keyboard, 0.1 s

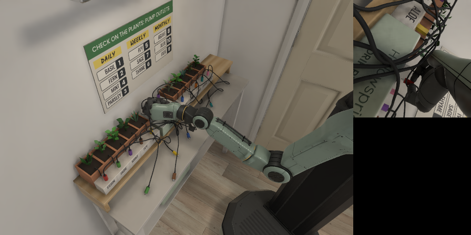R -111 683 762, -48 11 87, -88 -4 -47, 0, tips 22 42 129, 24 67 132, 8 54 76, -14 52 68. Base. Camera 884, 0 72 70, 100 0 0

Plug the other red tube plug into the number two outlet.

> s1 e1 thumb 0 -3 1 index -1 2 2
